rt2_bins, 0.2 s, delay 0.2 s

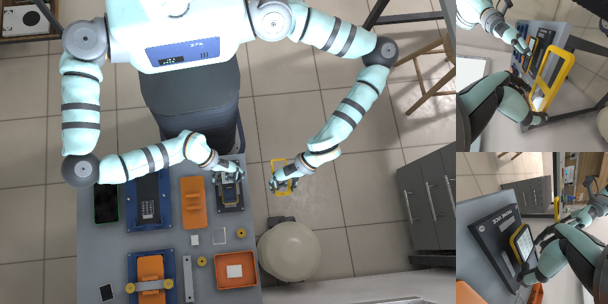R 422 59 41, 57 -6 -82, 7 100 -3, 27, tips 13 13 91, 13 67 92, 5 38 52. L 474 216 74, 49 -4 -87, 7 100 0, 28, tips 13 -12 104, 13 -68 105, 5 -38 52. Camera 621 18 1179, -25 5 -97, 18 98 0

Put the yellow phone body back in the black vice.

0 128 128 127 129 128 127 219 128 128 128 128 128 128 128 128 128 128 128 128 128 128 128 212 128 128 128 128 128 128 128 128 128
